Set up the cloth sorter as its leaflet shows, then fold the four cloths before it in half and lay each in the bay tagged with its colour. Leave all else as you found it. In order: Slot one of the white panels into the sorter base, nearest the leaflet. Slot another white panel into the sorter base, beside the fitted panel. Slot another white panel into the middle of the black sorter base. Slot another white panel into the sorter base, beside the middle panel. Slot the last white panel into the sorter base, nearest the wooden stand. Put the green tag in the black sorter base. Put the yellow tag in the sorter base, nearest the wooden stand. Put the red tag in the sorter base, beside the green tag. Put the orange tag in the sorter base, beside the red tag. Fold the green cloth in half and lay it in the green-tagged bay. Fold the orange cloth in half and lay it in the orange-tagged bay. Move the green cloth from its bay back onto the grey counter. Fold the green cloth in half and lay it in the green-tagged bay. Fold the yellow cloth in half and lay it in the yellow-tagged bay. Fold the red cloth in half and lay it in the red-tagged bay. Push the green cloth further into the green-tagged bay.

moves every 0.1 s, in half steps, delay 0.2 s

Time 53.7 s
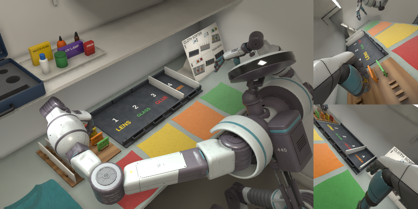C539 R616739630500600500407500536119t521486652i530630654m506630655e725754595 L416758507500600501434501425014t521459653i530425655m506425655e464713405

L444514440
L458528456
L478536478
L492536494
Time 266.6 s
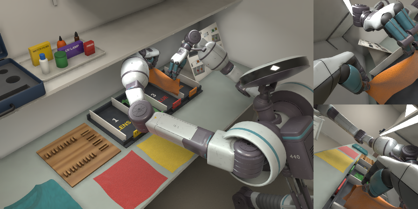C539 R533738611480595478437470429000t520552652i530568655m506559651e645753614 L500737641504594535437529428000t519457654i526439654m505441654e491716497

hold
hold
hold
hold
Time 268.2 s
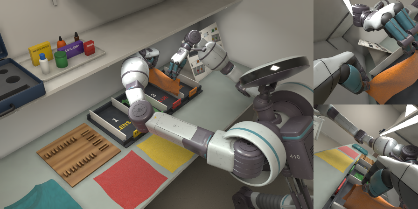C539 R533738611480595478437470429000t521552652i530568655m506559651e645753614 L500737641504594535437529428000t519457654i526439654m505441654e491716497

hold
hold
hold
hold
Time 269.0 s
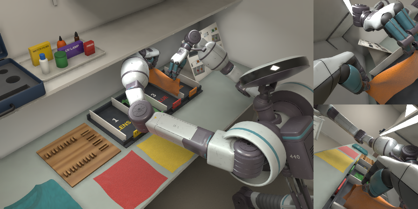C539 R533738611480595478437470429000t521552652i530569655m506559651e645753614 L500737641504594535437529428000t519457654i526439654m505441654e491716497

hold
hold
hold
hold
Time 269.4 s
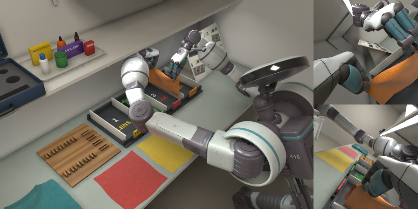C539 R533738611480595478437470429000t521552652i530569655m506559651e645753614 L500737641504594535437529428000t519457654i526439654m505441654e491716497

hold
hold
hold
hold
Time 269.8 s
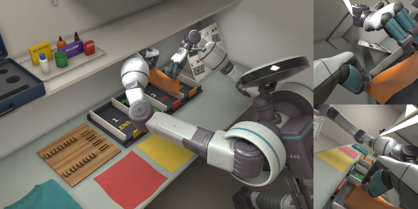C539 R533738611480595478437470429000t521552652i530569655m506559651e645753614 L500737641504594535437529428000t519457654i526439654m505441654e491716497

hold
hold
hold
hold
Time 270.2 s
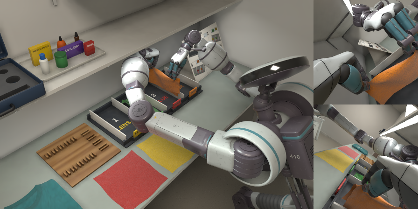C539 R533738611480595478437470429000t521552652i530569655m506559651e645753614 L500737641504594535437529428000t519457654i526439654m505441654e491716497

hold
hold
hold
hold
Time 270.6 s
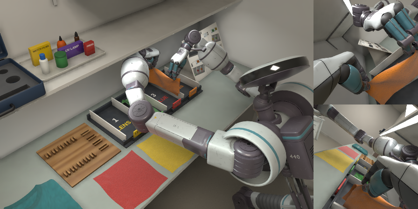C539 R533738611480595478437470429000t521552652i530569655m506559651e645753614 L500737641504594535437529428000t519457654i526439654m505441654e491716497

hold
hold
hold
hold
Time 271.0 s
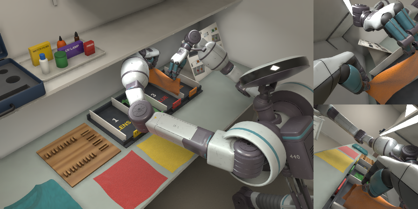C539 R533738611480595478437470429000t521552652i530569655m506559651e645753614 L500737641504594535437529428000t519457654i526439654m505441654e491716497

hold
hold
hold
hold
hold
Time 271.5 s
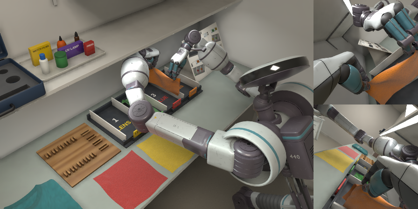C539 R533738611480595478437470429000t521552652i530569655m506559651e645753614 L500737641504594535437529428000t519457654i526439654m505441654e491716497

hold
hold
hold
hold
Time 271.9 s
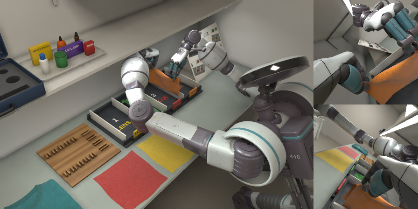C539 R533738611480595478437470429000t521552652i530569655m506559651e645753614 L500737641504594535437529428000t519457654i526439654m505441654e491716497

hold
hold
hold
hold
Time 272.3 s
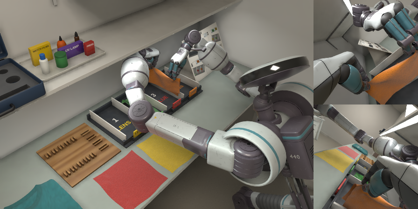C539 R533738611480595478437470429000t521553652i530569655m506559651e645753614 L500737641504594535437529428000t519457654i526439654m505441654e491716497

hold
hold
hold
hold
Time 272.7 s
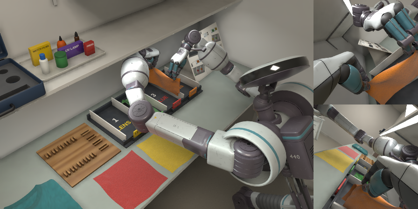C539 R533738611480595478437470429000t521553652i530569655m506559651e645753614 L500737641504594535437529428000t519457654i526439654m505441654e491716497

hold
R494502496502500498500 L496502500
R490504494 L492506498
R484508492504500496500 L486510494
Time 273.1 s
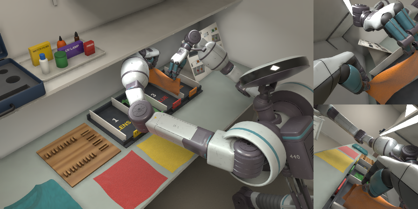C539 R533738611480595478437470429000t521553652i530569655m506559651e645753614 L500737641504594535437529428000t519457654i526439654m505441654e491716497

R480514490506500494500 L482514494498500502500
R480524490508500492500 L484522496
R486532494510500490500 L490532498
R494536498514500488500 L498540502502500500500
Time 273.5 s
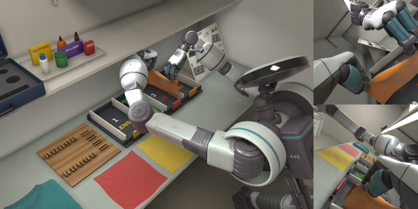C539 R529740609484597482436475427000t520553652i530569655m506559651e643752614 L497740640503594534436528428000t519457654i526439654m505441654e491717497

R500538502514500488500 L504538506
R508534508514500488500 L510536510502500498500
R514530514514500488500 L516530518e510510510
R520522520512500488500 L522524524
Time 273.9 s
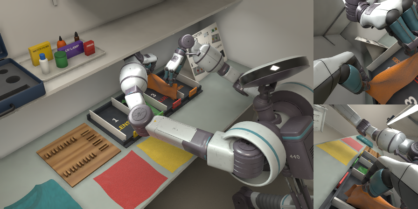C539 R528748609492599491434488426000t520553652i530569655m506559651e641751614 L496748640504594535436529428000t519457654i526439654m505441654e491722496

R524516524510500490500 L524516526
R526512526508500492500 L524514526
R524514526508500492500 L526514528
R524514526510500490500 L526514528
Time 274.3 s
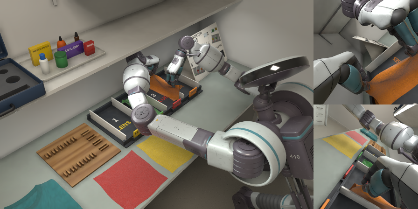C539 R533753614499600499434499425000t520553652i530569655m506559651e643749615 L501753645504594535437530429000t519457654i526439654m505441654e494724500

R524514526510500490500 L526514528
R524514526510500492500 L524514526
R522516524510500492500 L526516526502500500500
R522518524510500490500 L524518526
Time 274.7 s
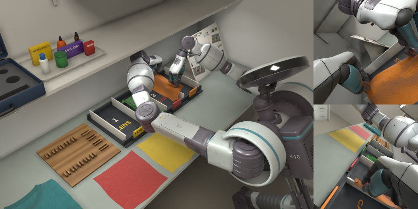C539 R538756620506600506434508425000t520553652i530569655m506559651e646748616 L506756651504594535437530429000t519457654i526439654m505441654e499725506

R522520524512500488500 L524520526504500498500
R522520522512500488500e514486506 L522520524e520508516
R520522520512500488500 L522524522504498496500e518510516
R520524520512500490500 L520524522e520510516
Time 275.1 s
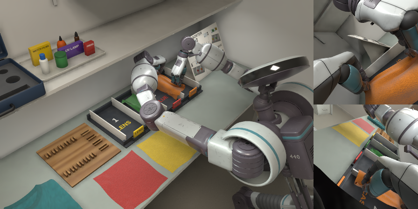C539 R543760626513598514435519426000t521553652i530569655m506559651e648746617 L511760657505593537437532429000t519457654i526439654m505441654e504727511

R520528520510500492500 L520528522502500498500
R518528520508500492500 L522528522
R518528522506500494500 L520528522502500500500
R518528520506500496500 L520528522e522502518
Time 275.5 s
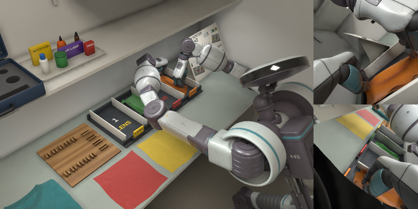C539 R548765631519596522437529428000t521553652i530569655m506559651e651744618 L516765662507592538438534430000t519457654i526439654m505441654e509729515

R518528518504500496500 L518528520e520494518
R516524516 L516524518e518492516
R514522514502500498500 L514522514e516496514
R510518510 L508518510e512496512
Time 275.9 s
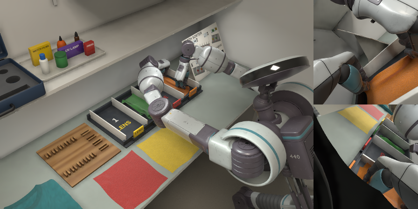C539 R551771635522594525438534429000t521553652i530569655m506559651e654745618 L520771666507592538437534430000t519457654i526439654m505441654e514729519

R506512506 L506512508e510496508
R504506504 Le504496504
hold
hold
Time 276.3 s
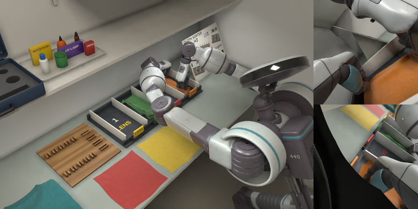C539 R553774637523594526438535430000t521553652i530569655m506559651e656746617 L521774669507592539437534430000t519457654i526439654m505441654e517728521

L500502500500500498500
hold
hold
hold
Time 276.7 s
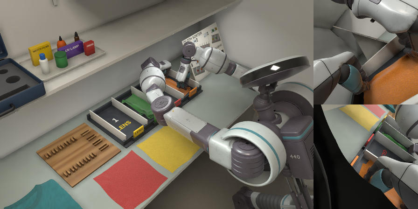C539 R553774637523594526438535430000t521553652i530568655m506559651e656746617 L521774668507592539438535430000t519457654i526439654m505441654e517728522

Rt503517493i499484494m499500500 Lt505473490i503515494m501504497
Rt502502498i499496497m499509502 Lt503488495i504500499m500493499
Rt501486501i499510499m500518503 Lt502504499i503485501m500486500
Rt501482502i499514500m500516503 Lt501508499i501481502m500480502
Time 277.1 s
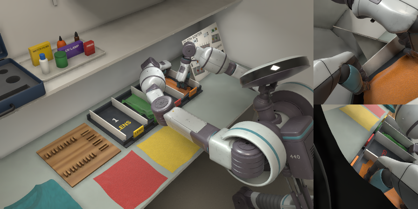C539 R553774637523594526438535430000t521553652i531569655m506559651e656746617 L521774668507592539438535430000t520457654i528439654m506440654e517728522

Rt501480502i500514500m500518503 Lt501512500i501480500m500485501
Rt500491501i500506501m500514502 Lt500508500m500491500
Ri500505501m500508501 Lt500506501i500496499m500496500
Rt500501500m500502500 Lt500504501
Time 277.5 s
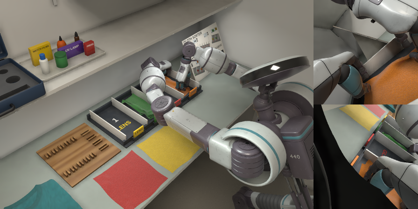C539 R554774637523594526438535430024t522535653i530579654m506579654e656746617 L522774669507592539438535430022t521463653i530420655m506421654e517728522

Ri500504501
Lt500504501i500501500
Lm500498501
Rm500499501 Lm501497501
R498502500i500505501m500499500 L500500500t500504501
R496496498498500502500m500499500 L500496500t500505501
R496488498 L500488498498500502500m500498500e492484498
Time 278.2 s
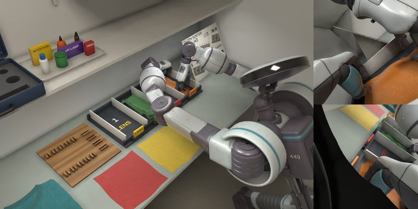C539 R553774637523594526438535430026t522534653i530580654m506582655e656746617 L521774668507592539438535430025t521465653i530419655m506419655e516728521

R496478498496500504500 L500478496e486478496
R496468494494500506500i500498500 L498468492498500502500t500499500e484476492
R496464492492500508500i500497499 L496466488496500504500t500497500m499501500
R494464494488500512500 L494464484494500506500t500497499
